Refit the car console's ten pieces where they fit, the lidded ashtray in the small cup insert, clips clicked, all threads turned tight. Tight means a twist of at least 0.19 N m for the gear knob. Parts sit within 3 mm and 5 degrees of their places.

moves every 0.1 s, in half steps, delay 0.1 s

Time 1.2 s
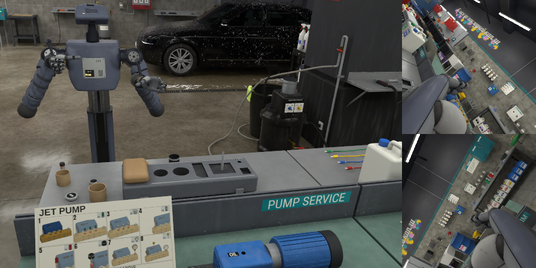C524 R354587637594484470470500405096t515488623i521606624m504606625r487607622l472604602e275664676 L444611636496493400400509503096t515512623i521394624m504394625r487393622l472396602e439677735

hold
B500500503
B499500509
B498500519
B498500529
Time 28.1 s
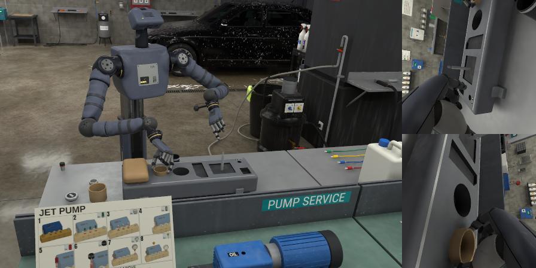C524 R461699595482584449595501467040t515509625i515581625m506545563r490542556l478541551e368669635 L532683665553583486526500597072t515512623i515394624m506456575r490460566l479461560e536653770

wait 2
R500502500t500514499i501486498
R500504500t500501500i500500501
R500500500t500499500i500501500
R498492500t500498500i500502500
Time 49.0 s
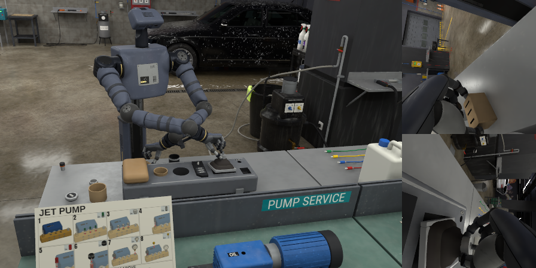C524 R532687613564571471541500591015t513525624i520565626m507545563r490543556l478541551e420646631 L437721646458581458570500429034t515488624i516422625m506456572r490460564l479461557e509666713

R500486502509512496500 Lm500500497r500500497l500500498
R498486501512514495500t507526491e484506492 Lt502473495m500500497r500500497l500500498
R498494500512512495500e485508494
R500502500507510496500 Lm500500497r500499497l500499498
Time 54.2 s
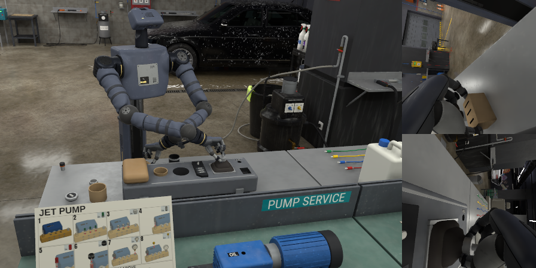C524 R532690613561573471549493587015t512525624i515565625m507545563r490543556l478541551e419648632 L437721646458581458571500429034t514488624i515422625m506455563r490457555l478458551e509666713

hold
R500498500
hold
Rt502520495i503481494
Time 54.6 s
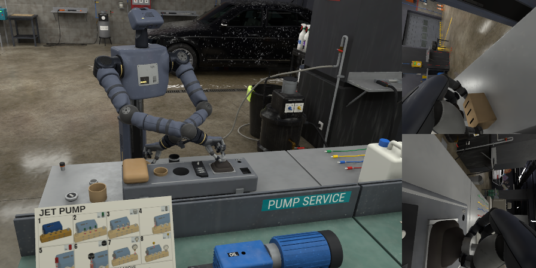C524 R532690613561574471549493587015t512525624i515565625m507545563r490543556l478541551e419648632 L437721646458581458571500429034t514488624i515422625m506455563r490457555l478458551e509666713

R500500500t501507499i501493499
R500502500t500499500i500501500
R500500500t500498500i500502500
R500490498t500497500i500503500 L500500500
R500458498t500496500i500503500
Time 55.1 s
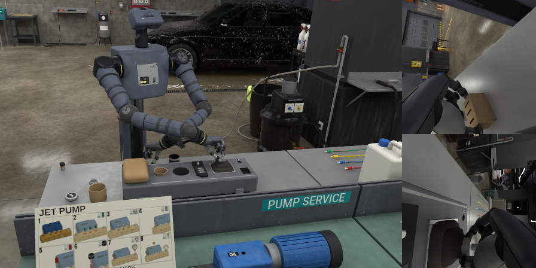C524 R532690613561574471549493587018t512523624i515567626m507545563r490543556l478541551e419648632 L437721646458581458571500429034t514488624i515422625m506455563r490457555l478458551e509666713

R496426499t502489500i500512500m500499505r500498504l500500503
R470416495500504500500t502483500i500519500m500498507l500499503
R439424487500510500500t502478500i500524500m500498508r500498507l501498506 L500492500
R411446477501518502500t501478500i500523499m500500506r500500504l500499503e398494447 L502460499500492500500e522484503
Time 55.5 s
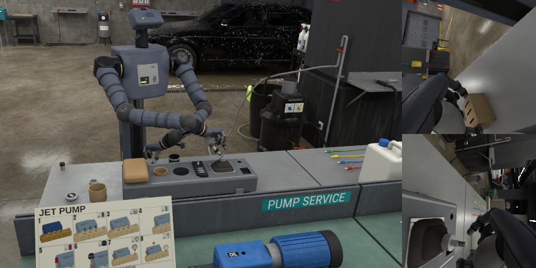C524 R529677612561574470550494586035t513512624i515580626m507544567r490541559l478541553e415644626 L437721646458581458570500429034t514488624i515422625m506455563r490457555l478458551e509666713

R393468473501526502500r500500504l500500503e384496454 L511424497500484500500
R387480474501530502500t501494499m500501502l500500502 L529400493500472500500
R387486475501532502500r500500502 L546392489500460500500
R387488474501536502500r500500502 L562394485500452500500
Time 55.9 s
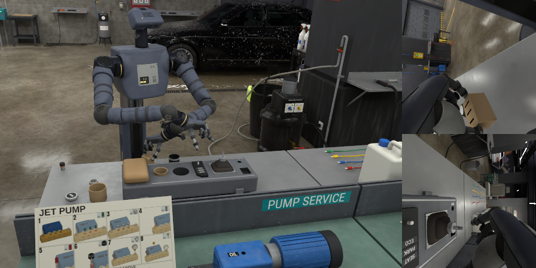C524 R507669606553575460565494575067t515491624i515602625m507544573r490541564l478540558e390644617 L440707645464581454579500438034t514488624i515422625m506455563r490457555l478458551e517662715

R387492474503538503500m500500501l501500501 L573402481500448500500
R388496472503540503500r500499501 L583414475500446500500
R388498470503542503500 L590422471500442500500
R388502472503542505500 L594432470500440502500
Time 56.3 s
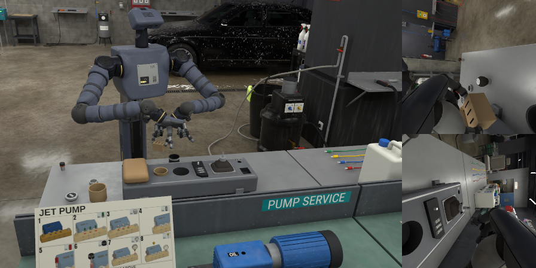C524 R481667599538576447584495554067t515491624i515602625m507544574r490541566l479540559e366643616 L456685640484581443596499472034t514488624i515422625m506455563r490457555l478458551e529654723

R388506472503542505500 L599438469500438502500
R390508470503544503500 L603446466500436500500
R388512470503544503500 L606452463500434500500
R389518468503544503500 L608460463500432500500
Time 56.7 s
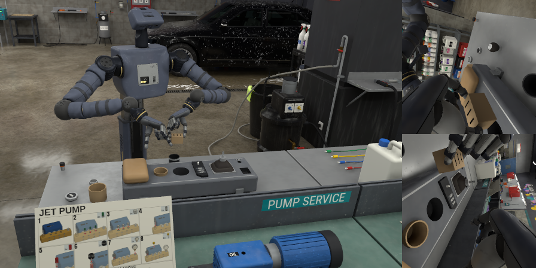C524 R456668593518578440597496524067t515491624i515602625m507544574r490540566l479540559e346641621 L479671633511581442598500519034t514488624i515422625m506455563r490457555l478458551e536648729

R390522468503544503500 L611466462500432500500
R390526468503544503500 L613472461500432498500
R392532469503542503500 L616480459500432498500
R394542469504542501500 L616490459500434500500
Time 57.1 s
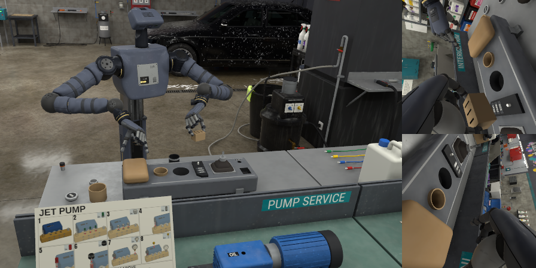C524 R430672586497580440600497491067t515491624i515602625m507544574r490540566l479540559e329635629 L504663624538581455577500564034t514488624i515422625m506455563r490457555l478458551e538644729

R396548470504540501500 L616500459500436500500
R404560472504538501500 L618512458500438498500
R412572474504536501500 L616524457500440498500
R425588479504532501500 L611542460500442498500
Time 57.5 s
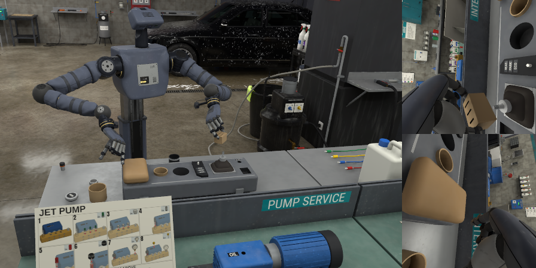C524 R407683580479581446592498461067t515491624i515602625m507544574r490540566l479540559e319627635 L531663616554581478538500593034t514488624i515422625m506455563r490457555l478458551e536643722

R442596483502528500500 L604560462500446498500
R466590489502522500500e513544505 L588582469500450498500
R483572496502516500500e518544502 L568598474500456500500
R494540499500510500500e512528501 L539598483500466500500
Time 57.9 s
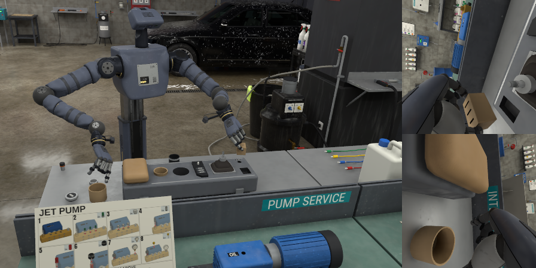C524 R394703576468582453582500443067t515491624i515602625m507544574r490540566l479540559e318632637 L554674609559581502497500600034t514488624i515422625m506455563r490457555l478458551e528644711

R500514502e506514501 L516582494500474498500
L502548499
L498520501
hold
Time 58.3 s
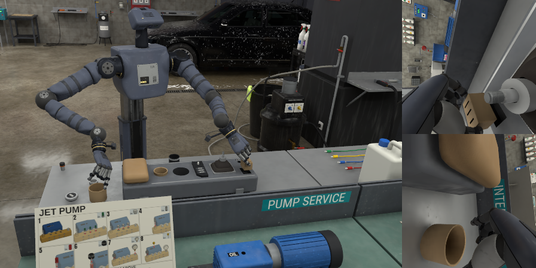C524 R393708576466582455579500439067t515491624i515602625m507544574r490540566l479540559e320636638 L559691607557581513478500597034t514488624i515422625m506455563r490457555l478458551e521647704

L500502502500500500500
R500500500t500506500i500496500 L500502500
R500510500500500502500t500507501 L500510500500496502500
R498522500t500507500i500497500 L498520501500494502500
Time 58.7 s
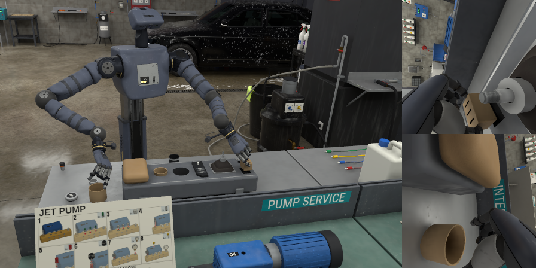C524 R393708576466582455579500439065t515493624i515600626m507544574r490540566l479540559e320636638 L559691607558581513477500597034t514488624i515422625m506455563r490457555l478458551e520647704

R500528502t500506500i500502499 L498518501
R500526502t500505500 L500514500
R500520502t500506500i500504498 L500514500
R500512500t500506500i500509498 L500518502
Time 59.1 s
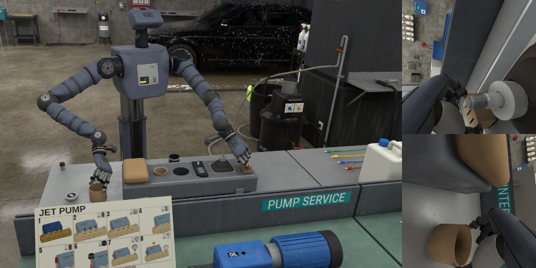C524 R393713576465582455579500439052t515501624i515593627m507544574r490540566l479540559e321640638 L559695607557581515475500597034t514488624i515422625m506455563r490457555l478458551e519648703

R500506500t500504500i500504499 L500518500
Rt501512501i501490502m500500498r500501498l500500499 L500518500
Rt501522499i501479503m500500497r500500497l500500497 L500516500
Rt502526498i501478502m500500497r500500497 L500512500
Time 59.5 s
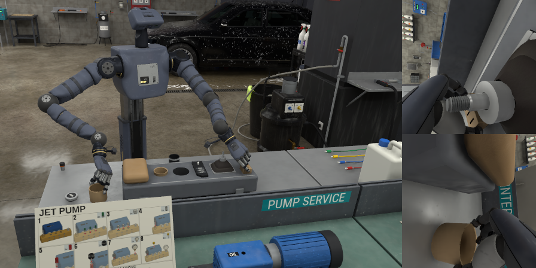C524 R393715576465582455579500439049t515506624i515595627m507544574r490540566l479540559e322641639 L559699607557581515475500597034t514488624i515422625m506455563r490457555l478458551e518649703

Rt502527497i501479501m500500497r500500497l501500498 L498506500
Rm500500497r500500497l501501498
Rm500500497r500500497l501501498
Rm500500497r500500497l500500498
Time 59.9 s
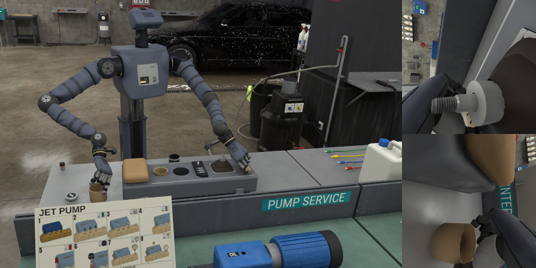C524 R393715576465582455579500439046t515508625i516593627m507544570r490540562l479540556e322641639 L559700607557581515475500597034t514488624i515422625m506455563r490457555l478458551e517649702

R502494500m500500497r500500497l500500498 Lt502480497i502520496
R504462501500496500500 L500502500t501493499i501507499
R510424502500488500500i500479501m500500497r500501498l500501498 Lt500501500i500499500
R521396507500480500500 L502500500t500502500i500498500
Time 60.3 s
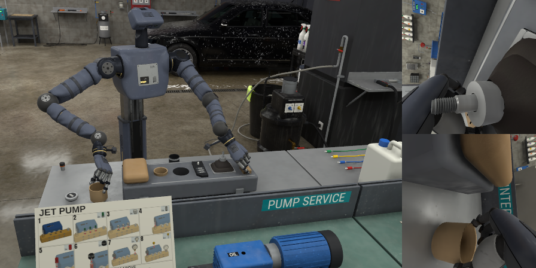C524 R393712576465582454580500440046t515508625i516593627m507544566r490540558l479540553e321639638 L559701607557581515475500597035t514489624i514422625m506455563r490457555l478458551e517649702

R532384510500474500500 L501490502t500503500i500497500
R546384514500470500500m500501498r499501499l500501499 L500458502t500503500i500496500
R555390518500468500500 L493426504500504500500t501510500i501488500m500501505r500502504l500501504e531482516
R563396520500464500500 L472406514500514500500t501508500m500500506l500501503e545484534
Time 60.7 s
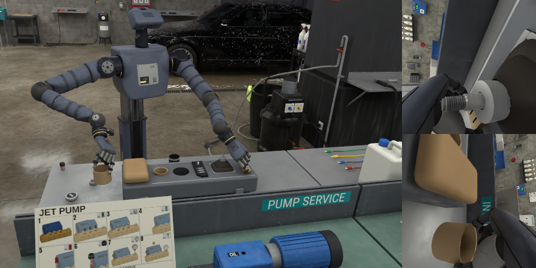C524 R400688578474582449590501456046t515508625i515593627m507544563r490541557l478542551e317625636 L559697607557581515475500597040t514492624i514418625m506455563r490457555l478458551e518649703

R571402522500462500500r500502499 L448406526500524500500t501505500m500500506r500502507l501502505
R581410523500460498500 L424422539500532502500i500498500m500500506r500501504l500500503
R587416524500458498500 L408444547501536502500m500501505r500500504l500500503
R593426525500458500500 L396466552502540500500r500500502l500500502
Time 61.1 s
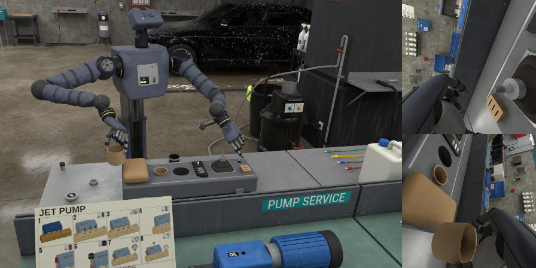C524 R419664583492582443599500487046t515508625i515593627m507545562r490543556l478542551e322625630 L546676613558581502495501600053t515500624i515408625m506456572r490459563l478460556e529648716

R598434527500458500500 L390482553500542500500r500500502
R604446528500458500500e586530452 L390496553502542500500r500500502l501500501
R608456529500458500500 L390504553502544500500l501500501
R614472529500458500500 L389514555501546502500
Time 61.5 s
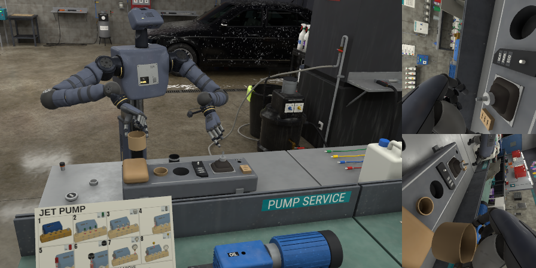C524 R438652588508582443599500515046t515508625i515593627m507545562r490543556l478542551e335631623 L525672623557581487522501598052t515500624i515407625m506456574r490459565l478460558e532651724

R616490531500458498500 L391524555501546502500r500501501l500501501e510512542
R612516530500458498500 L394530552501546502500
R605542526500460500500 L395538550501544502500
R587572522500464500500 L395546548500542500500
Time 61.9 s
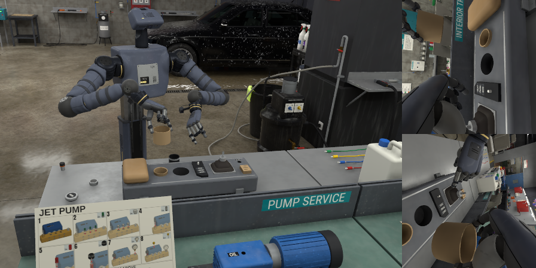C524 R464650595526582449589500546046t515508625i515593627m507545562r490543556l478542551e358637615 L502676634549581469554500584052t515500624i515407625m506456574r490460566l478461559e534654734

R570592518500466498500 L399556547500540500500
R547610512500468498500 L411568543501538502500
R527614507498472500500 L422576538501534502500
R514600503498478500500 L446576526500526500500
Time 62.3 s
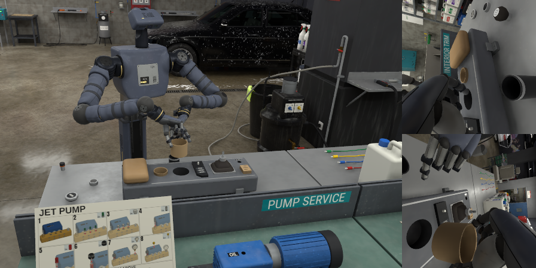C524 R481669599538582458574500567046t515508625i515593627m507545562r490543556l478542551e371645617 L480688644537581455576500564052t515500624i515407625m506456574r490460566l478461559e532659740

R506578501500484500500 L470566513500518500500
R500544502500490500500 L488538505
R498514501 L497512503
hold
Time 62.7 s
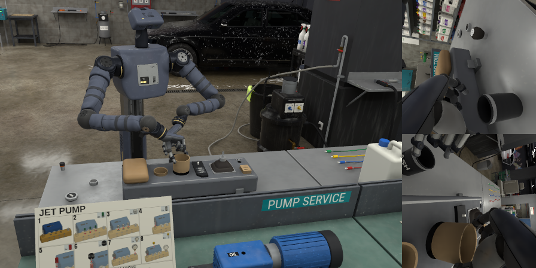C524 R483686600544582463564500577046t515508625i515593627m507545562r490543556l478542551e374652620 L472702647531581451585500553052t515500624i515407625m506456574r490460566l478461559e529663743

R500498500
hold
hold
R500504502496500499500 L502514499500502500500t500495500i500505500
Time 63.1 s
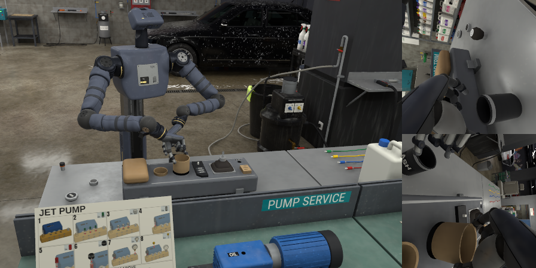C524 R483686600544582463564500577046t515508625i515593627m507545562r490543556l478542551e374652620 L472702647531581451585500553052t515500624i515407625m506456574r490460566l478461559e529663743

R499508504495500497500 L500528500
R500512502 L500532500t500495500i500505500
R498512500 L500528500t500496500i500505500
R500514500 L500524500t500496500i500505500
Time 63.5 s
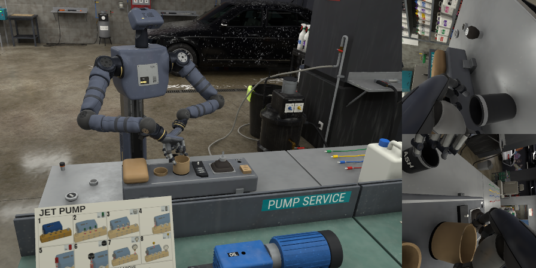C524 R483688600545581461564501577046t515508625i515593627m507545562r490543556l478542551e373653621 L472708647530582451585500553043t515494624i515414625m506456574r490460566l478461559e528664744

R500518500 L500516502t500496500i500505500
R500524502 Lt500496500i500505500
R500532502 L500502500t500496500i500505500
R500536500 L500500500t500496500i500505500
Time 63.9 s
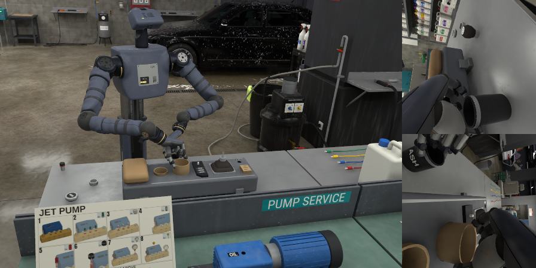C524 R483693600545581461564501577046t515508625i515593627m507545562r490543556l478542551e373654622 L472710647530581451585500552036t515490624i515420625m506456574r490460566l478461559e527665745

R500534500 Lt500501500i500501500
R500526500 Lt501491499i501509499m500500499r500500498l501500499
R500516500 Lt502481498i502519497m500500497r500500497l501500497
Lt502473496i503525495r500500497
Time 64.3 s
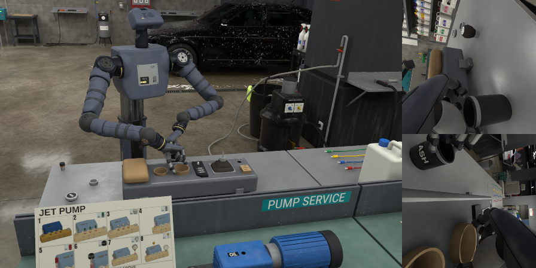C524 R483700600545581461564501577046t515508625i515593627m507545562r490543556l478542551e373657624 L472710647530582451585500552034t515488624i515422625m506456573r490460565l479461559e527665745

R500500502 Lm500500497r500500497l501500497
Lt502472495i503527494m500500497r500500497
Lm500500497r500500497l501499498
Rt501519499i501485502 Lm500500497r500500497l500499498
R500500500t500506500i500495501
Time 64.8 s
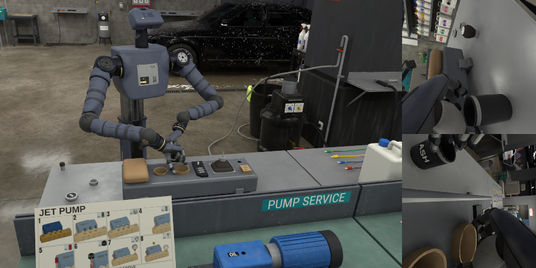C524 R483700600545581461564501577047t515508625i515594627m507545562r490543556l478542551e374657624 L472710647530581451585500552032t515487625i516423626m506456568r490460560l479460554e527665745

R500502500t500499500i499500500 Lm500500497r500499497l500500498
R500500500t500498500i500501500
R500488500t500497500i500502500 L500496500m500500497l500499498
R496458499500502500500 L499466498500506500500
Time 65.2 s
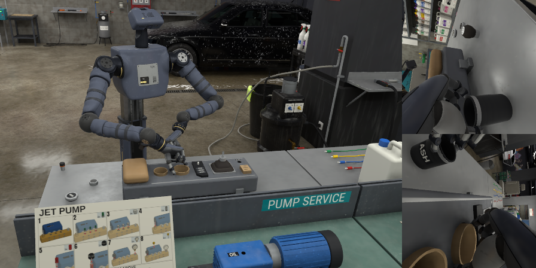C524 R483700600545581461564501577051t515505625i515596627m507545562r490543556l478542551e374657624 L472710647530581451585500552032t515487625i516423626m506456565r490460558l479460552e527665745

R486428499500506502500i500501500e478468480 L498430491500512500500m500499498r500499499
R455422491500520502500t500492500i500503499m500499505r500498504l501498503 L496406476500522500500
R421432484500534500500m500498507r500499503l500499503 L493398461502530500500
R400452481502544499500i500500499m500499508r500498506l501498505 L489400444502538500500r499499499l500499500
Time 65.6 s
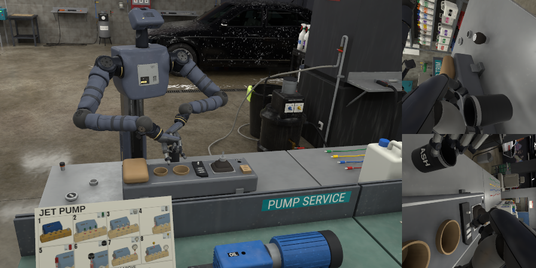C524 R476686599539581456572502569056t515499625i515597626m507544565r490542558l479541552e368652621 L471695644524581447591500542033t515487625i516423626m506455562r490459557l478459551e533658739

R390468478502550499500m500500506r500499504l500499503 L487410431500542500500
R388482476502554500500m500500505r500500504 L486424416500542500500
R388490476500558500500i500501500r500500502l500500502 L484436407502544500500
R388498476500560500500r500500502 L482450399502544500500
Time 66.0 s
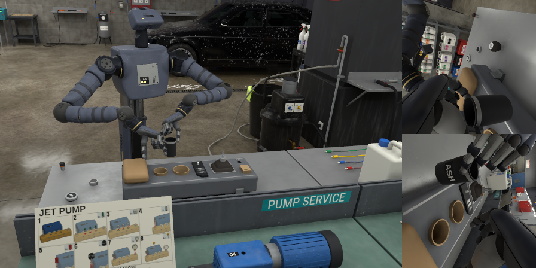C524 R451679593521581445593501537059t515496625i515597625m507543573r490541563l478540556e345646624 L468676627507582443599499512033t515487625i516423626m506455562r490458556l478458551e537640721

R390504476502562500500r500500502 L479466394500542502500
R397508476502562500500r500500502l500500502 L478488398498538501500
R404512478500560500500 L481506404498532500500
R403516475500560500500r500499501 L488526427500524500500
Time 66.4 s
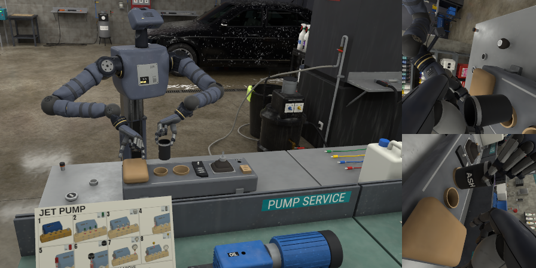C524 R427680588495581442600501492059t515496625i515598626m507543574r490541565l478540559e329641632 L462671605489582444598500481033t515487625i516423626m506455562r490458556l478458551e523635699

R397522474502564500500l501499501 L494544451500518500500
R393526475502568500500 L500540475498512500500
R393532473500568500500 L502518492
R393538473500566500500
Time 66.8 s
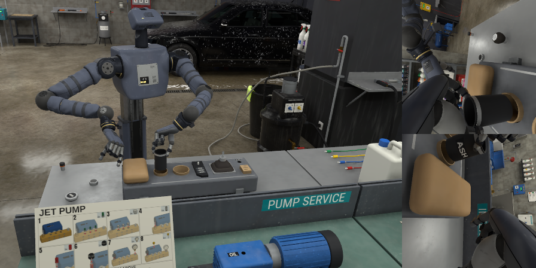C524 R403685583469582452584500446059t515496625i515598626m507543574r490540566l479539560e320637637 L460678595482582445595501469033t515487625i516423626m506455562r490458556l478458551e508635688

R393544473500564500500
R396552472500562500500
R400564473502558500500 L500502500
R409576475502554500500 Lt503472494r500499499
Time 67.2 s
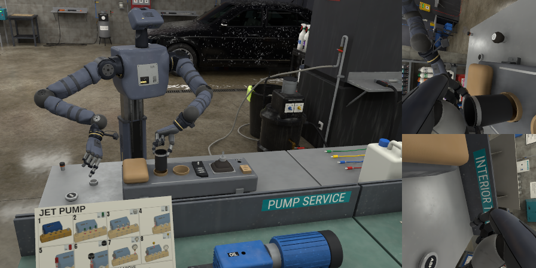C524 R379695578451582471551499414059t515496625i515598626m507543574r490540566l479539560e317636641 L460678596482582445595500469033t515487625i516423626m506455562r490458556l478458551e508635688

R421588478500550500500 L500500500
R444588486500542500500
R468580494500530500500
R488554497500518502500
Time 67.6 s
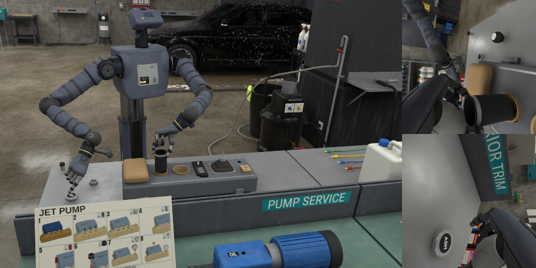C524 R364713574445583489519500402059t515496625i515598626m507543574r490540566l479539560e320646645 L460678595482582445595500469032t516486624i516423626m506455562r490457556l478458551e508635688

R498524500
hold
hold
hold
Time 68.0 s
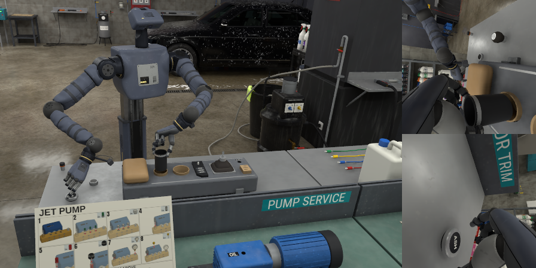C524 R363718574444582492513500401059t515496625i515598626m507543574r490540566l479539560e323652646 L460678595482582445595500469032t516486624i516423626m506455562r490457556l478458551e508635688

R502502500500500498500t500504500i500496500 L500504498
R504506501 L501508496e497494497
R502512500i500496500 L499510498500500502500e500492498
R502518500t500503500i500496500 L500510500e502496499
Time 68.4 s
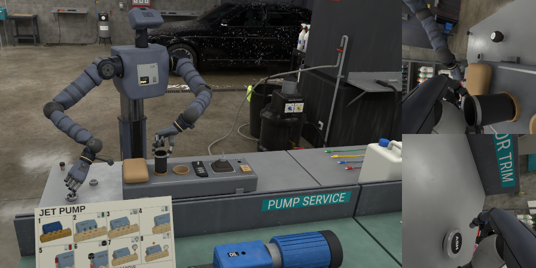C524 R364720574444583492513500401053t515500625i515593626m507543574r490540566l479539560e324653646 L460680595482581445595501469032t516486624i516423626m506455562r490457556l478458551e507635687

R502524500t500503500i500496500 L502514500
R500526500t500503500i500496500 L502516500e500498500
R500520500t500503500i500496500 L500524502e499496496
R500514500t500503500i500496500 L500530500e497498497
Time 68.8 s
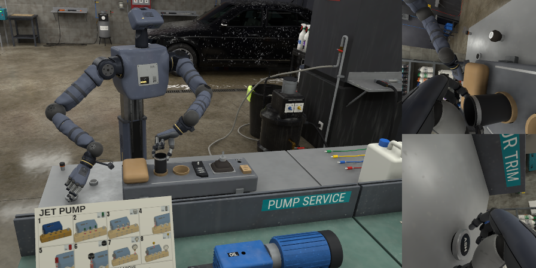C524 R364725574444583492513500401047t515504625i515588626m507543574r490540566l479539560e326655647 L460684595482581445595501469032t516486624i516423626m506455562r490457556l478458551e507634687

Rt500503500i500496500 L500534502e495502497
Rt500503500i500496500 L500534502
Rt500503500i500496500 L501534502
Rt500503500i500496500 L500530500
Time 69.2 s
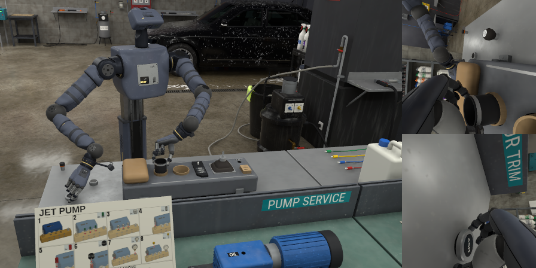C524 R364726574444583492513500401042t515507625i515583626m507543574r490540566l479539560e326656647 L460691595481581445595501469032t516486624i516423626m506455562r490457556l478458551e506635687

Rt500503500i500496500 L500522500
Rt500503500i500495500 L500514502
Rt500503500i500495500 L502506500
Rt500502500
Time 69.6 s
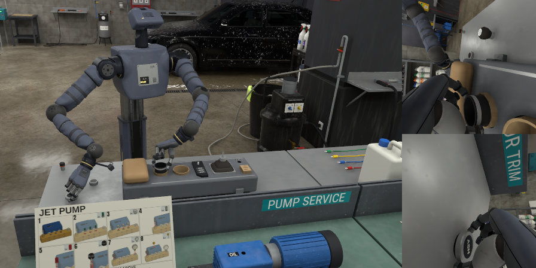C524 R364726574444583492513500401037t515509625i515579626m507543574r490540566l479539560e326656647 L460695595481581445595501469032t516486624i516423626m506455562r490457556l478458551e504638686

Rt500513499i501487498m500500498r500500498l500501498
Rt501523497i502478495m500500497r500500497l501500497
R502494500500498500500t502526496i503475494m500500497r500500497l501500497 Lt502480497i501521496
R505464503500494500500t501528495i503473493m500500497r500500497l501500497 L500502500t500493499i500507499
R515430506500488500500m500500497r500500497 Lt500501500i500499500
